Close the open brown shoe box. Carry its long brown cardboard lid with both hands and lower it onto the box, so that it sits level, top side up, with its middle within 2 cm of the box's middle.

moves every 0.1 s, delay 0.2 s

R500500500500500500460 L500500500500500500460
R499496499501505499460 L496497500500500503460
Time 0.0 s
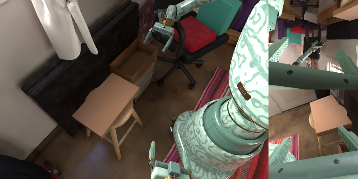C557 R527668424450545426419507558110e602593442 L534663290513542590404483522110e594613242

R498490497502512498460 L489493499500500508467
R497487493504519497500 L480487498501501513500
R492487490507525497500 L472482498502501518500
R488491487510526499500 L469481498502501520500
R486498485512522501500 L470482499501501519500
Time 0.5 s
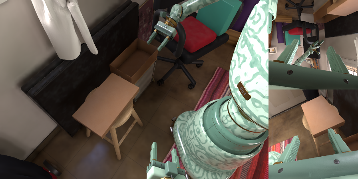C557 R526664421438550440433506574066e612590442 L528659290508542590408468523066e592613242

R485503484513518502500 L472483499501501518500
R484505482514514503500 L474484499501501517500
R485506482516511504500e455492520 L476485499501500516500
R487508484517510503500e462505506 L477485498501500515500
R487509482520510503500 L477485498501501516500
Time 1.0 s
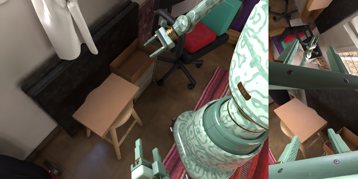C557 R518664412421557478463485592066e614586444 L512649289495540591425438523066e585611244

R485510475525510503500 L473482498501501518500
R485508469529510502500 L471481498501501519500
R486503467530510501500 L471481498501501519500
R489497467530510500500 L473482499502500518500
R492492468530510500500 L476483499502500516500
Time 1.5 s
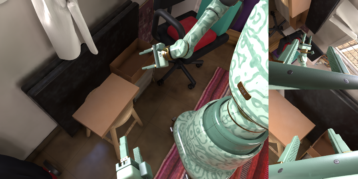C557 R510669399417553519482443581066e603602433 L497640288484535592450417523066e577607246

R495487468529510500500 L477484499501501515500
R498481468529511500500 L478485498500501515500
R500476468529512500500 L480486499501500514500
R503472467529512499500 L481487499501500513500
R505470470526511499500 L483488499500500511500
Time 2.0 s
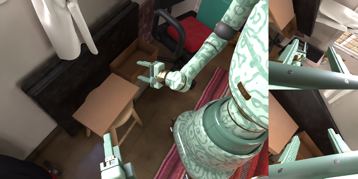C557 R506663381425530559495408540066e597619398 L484632287476526593478405521066e567600249

R505475477519509500500 L487490499500500509500
R503486488510505500500 L491493500500500506500
L496496500500500503500
hold
hold
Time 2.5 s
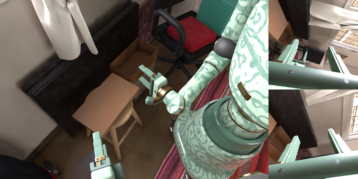C557 R508651369436506576497400506066e591620373 L477627287472521594494402520066e560592249

hold
L500501500
R500504500e500504500 L500504500e499505502
R501509500e500509500 L500508500e500513502
R500513500e500514500 L500514500e502521501
R500516500e500517501 L501517500e502526500
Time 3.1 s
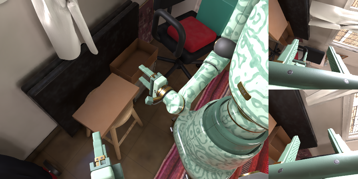C557 R508652369436507576498400507066e591620373 L477627287472521594494402520066e559593250

R501519500e499520501 L501520501e502528500
R501523501e498520500 L500523500501500499500e500527499
R500525501500500499500e498521499 L500526500e499527499
R500522500e498521499 L500523500500500500500e501529499
R500519500e499520500 L500519500e503530499
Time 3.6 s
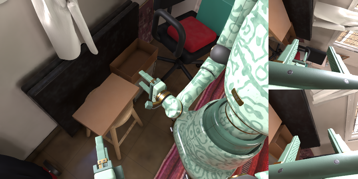C557 R508662369436507576498400507066e591629373 L477638287472521594493402520066e560606250

R501519500e499520500 L500518500e502529498
R501520500e499521500 L500520500e502529498
R500521500e498521500 L500521500e502529498
R500519500e499521501 L501520500e502529497
R501519500e499521501 L501520500e502528497
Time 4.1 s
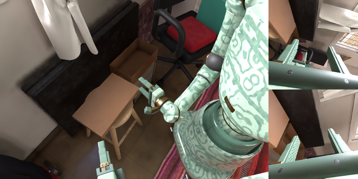C557 R508675369436507576497400507066e590641373 L477650287472521594493402520066e561622249

R501519500e499520501 L500519500e501527497
R500519501e499520500 L500518500e501527497
R500518501e499520501 L500519500e502527496
R501520500e498520500 L500520500e501527496
R501520500e498520500 L501519500e501527496
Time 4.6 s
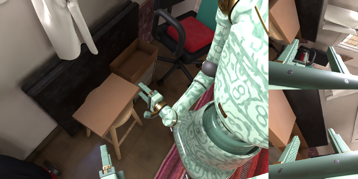C557 R508686369436507576497400507066e590652374 L477662287472521594493402520066e562638248

R500518500e499520500 L501518500e502526495
R500519500e498520500 L500520500e501526495
R500519501e498520501 L500519500e501526495
R500519501e498520501 L500519500e501526494
R501520500e498520500 L501519500e501526494
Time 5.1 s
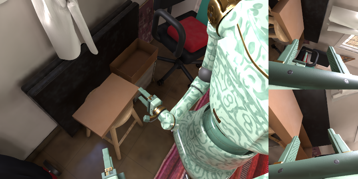C557 R509697369436508576497400507066e590663374 L477673287472521594493402520066e563652245

R500519500e498519500 L501519500e501525494
R500518500e498519500 L501519500e501524493
R500519500e498519500 L500518500e500523493
R501519500e498519500 L500518500e500524493
R501519500e499519500 L500519500e501524492
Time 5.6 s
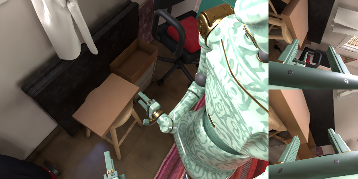C557 R508708369436507576497400507066e589674375 L477684286472521594493402520066e564666242

R500518500e498519499 L500518501e501523491
R500518500e498519500 L500517500e501522490
R500516500500501501500e498519501 L500515500e501522489
R500512500e499517501 L501511500e501520489
R500508500e500511501 L501507500500500501500e500512490
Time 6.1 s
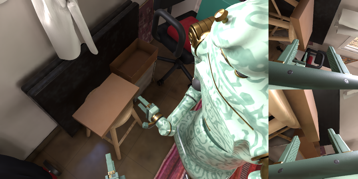C557 R508718369436507576497400507066e588684375 L477694287472521594493402520066e564679237

Re500505501 Le500503492
L500499500
hold
hold
hold
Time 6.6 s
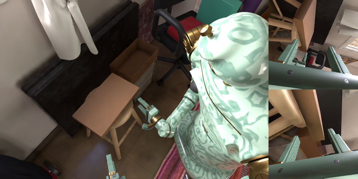C557 R508722369436507577498400507066e588689376 L477697287472521594494402520066e564684232

R500500500
Re494502507
Re488504512
Re486504514
R499500502500501500494 L499503504500500500494
R497500505501505500500e492502498 L496509513
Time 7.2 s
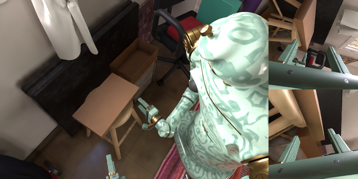C557 R508722369436507577497400507066e585690378 L477697287472521594494402520066e564684232

R496500508501509500500 L492516522500499500500
R495499510501512500500 L489523530500498500500
R495499512501514500500 L488526534500498500500
R495500513501515500500 L487527536500498500500
R496500513502515500500 L486527537499497500500
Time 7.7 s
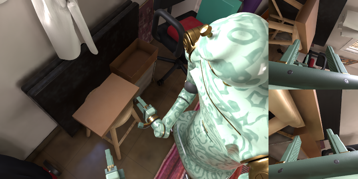C557 R506722372446506584498400506060e580691376 L473704295471520594494402519060e561686240

R497500514502515500500 L486527537499497500500
R497500513501513500500 L488524534
R498500510500508500500 L490518529
R499499508500504500500 L492512523
R499499506 L494508518500499500500
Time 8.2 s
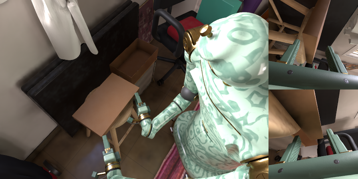C557 R504722380471503596500400503060e574691366 L466718315468520593493402519060e552684257

R499500504 L496504512
L498501505
hold
R500499500
R500499500500500500493 L501500499499500500493
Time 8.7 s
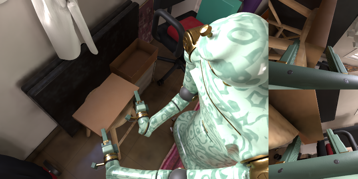C557 R503722383474503597500400503060e573692366 L463722324467520592493402518060e546680263

hold
R500500500500500500493 L500499500500500500493
R500500500500500500493
R501499500500500500493 L500500501500500500493
R501499500500500500493
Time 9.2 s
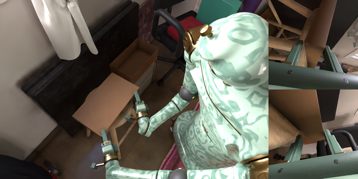C557 R503722383474503597500400503049e573692366 L463722323467520592493402519047e546681263

R500500500500500500493 L501502500500500500493
hold
R500501500499500500493 L501502500499500499493
hold
hold
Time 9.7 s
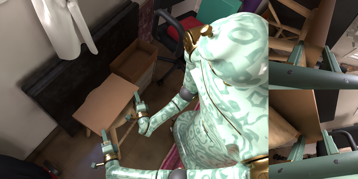C557 R503721383474502597500400502039e573692366 L463722324467519592493402518043e546680263

hold
L500502499e499499494
Le497498487
Le496497484
Le496497484
L500502499498500500500e495496484
Le494495484
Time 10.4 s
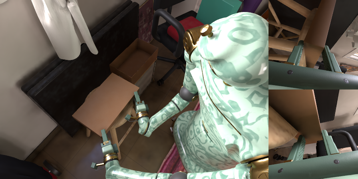C557 R503721383474502597500400502039e573691366 L463722324467519592493402518043e544680259

Le493494486
R500498500 L500499498e494494485
R501487502 L501488499e499497480
R504475507 L503476504e504499476
R511471518 L511472516e506500479
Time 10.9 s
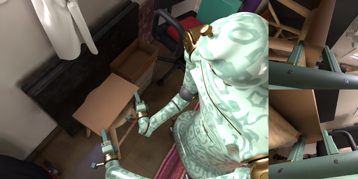C557 R503721383474503597500400503039e573691366 L463722324466519592493402517042e542677252

R518474530500500500500 L518476527499500500500
R523483539 L524485535
R526492543500501499500 L527494539498500499500
R527496545500501498500 L527499541498500498500
R526496545500500497500 L527499541498500498500
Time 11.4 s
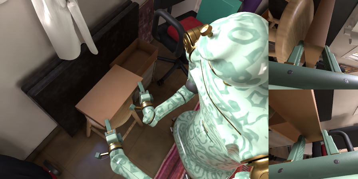C557 R510709394473505596498400504039e584690379 L470710335466520592491402518042e545678244

R526496545500500497500 L527499540498500498500
R526496545500500497500 L527498541498500498500e476483508
R526496544500500497500 L527497541498500498500
R526496544500499497500e521472536 L527498540498500498500
R526496544500499496500e519469536 L527499539497500498500
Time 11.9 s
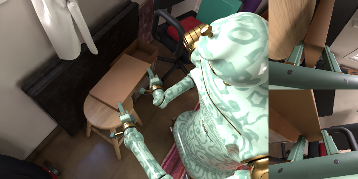C557 R524707418472508596493400506039e599681399 L485709359466523591485403519042e541676250

R526496544500500496500 L527501539497500498500e474471538
R526496544500500497500 L526501539497501498500e487480541
R526497545500500498500 L525501540497501498500e496487541
R527499545501500498500 L526502540497500499500e505496541
R526504542501500498500 L525507538e516507537
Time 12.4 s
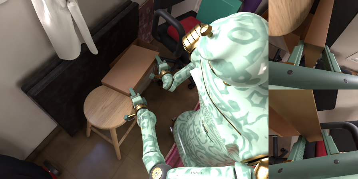C557 R537706441471512595487401508039e610664418 L500709381466527590479404520042e527663267

R521514534 L519517530498500500500e527518530
R515524524 L513526520e533522524
R509524513 L507526510e529519516
R504519505 L503521502e521513509
R502510502 L500513498498500500500e510506504
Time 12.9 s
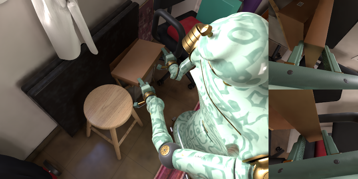C557 R548712460470512595484402508039e612652427 L512715400466529590476405522042e538669285

R501504501
hold
hold
L497504498498500500524
hold
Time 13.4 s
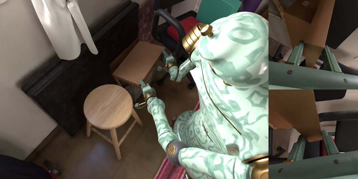C557 R549716462470512595485401507039e610655426 L513719401467529590477405522042e545673287

hold
L500500501
R500500501 L501499500
R497501508 L502497496
R493501516501501500500 L504495490
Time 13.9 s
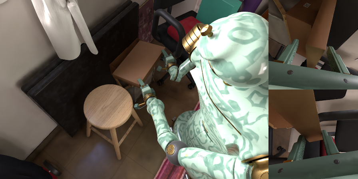C557 R550717462471512595485401508039e610655426 L512721401467530589477406523066e544673287

R490500521501503500500 L506492483500501500500
R489499524501505499500 L509490478
R489499525500505499500 L510489475500502500500
R490499524500504500500 L511489476500503500500
R491499521 L509490479501504500500
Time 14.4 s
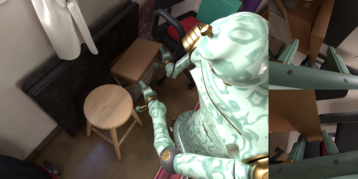C557 R545717471474511596485401507039e606656429 L515718394467531589477406524066e537671278

R491499518 L507491484501504500500
R490500513 L505494491
R490501509500500501500
R491503506 L501499500500501500500
R494506504500500501500 L500499500
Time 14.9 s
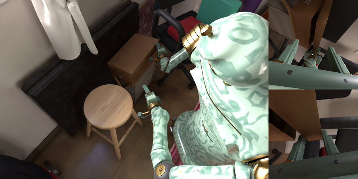C557 R540717482478511597485401507039e600656433 L519713383472530591478406525066e531668267

R499509501501500501500
R502510499
R502506499500500501500
hold
hold
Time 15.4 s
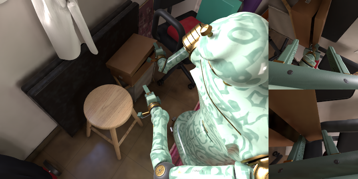C557 R537721484478509597486401506039e596660432 L519713383473530591478406525066e531667266

R501500499499500500500
hold
R504499499499501500500
R510498499499503500500
R512499500500504500500
R509501501
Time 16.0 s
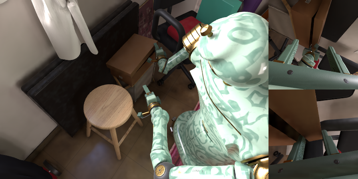C557 R539721483479509597487401506039e597660432 L519713383473530591478406525066e531667266

R506505501500501501500
R504509500500500503500
R502513499501500504500
R501515498501500504500
R501515498501500504500
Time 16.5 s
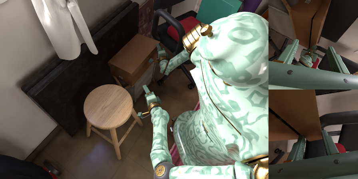C557 R542724484481508598490401506039e598662430 L519713383473530591478406525066e531667266

R501518498500500504500
R501522498498500503500
R500518499498500503500
R500511499500500503500
R500508499
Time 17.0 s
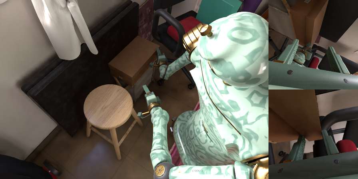C557 R543733483481504598497400503039e593669424 L519713383473530591478406525066e531667266

R501505499500500501500
hold
hold
R500500500
hold
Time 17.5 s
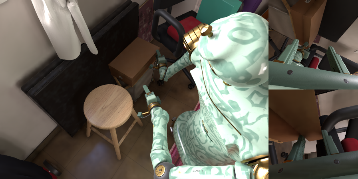C557 R543736482481502598499400502039e591672422 L519713383473530591478406525066e531667266

R500500500500500501523
hold
hold
hold
R501499497
R504498487
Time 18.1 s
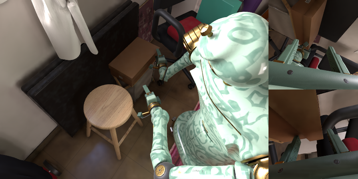C557 R543736482481502598500400502062e591673422 L519713383473530591478406525066e531667266

R507496475
R510490468
R511485466
R510483469
R507485475
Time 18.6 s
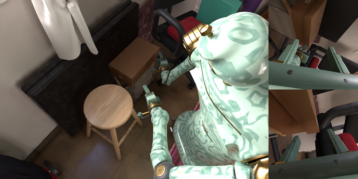C557 R546733471481503598500400503062e597672419 L519713383473530591478406525066e531667266

R504491487
hold
hold
hold
hold
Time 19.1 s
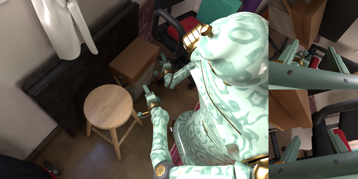C557 R549728462481503598500400503062e604670415 L519713383473530591478406525066e531667266

hold
hold
hold
hold
hold
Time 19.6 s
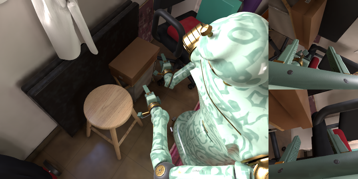C557 R549728462481502598500400502062e604670415 L519713383473530591478406525066e531667266

hold
hold
hold
hold
hold
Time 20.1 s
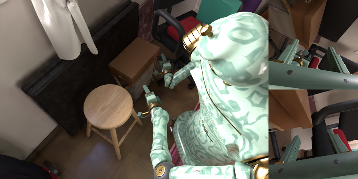C557 R549728462481502598500400502062e604670415 L519713383473530591478406525066e531667266

done
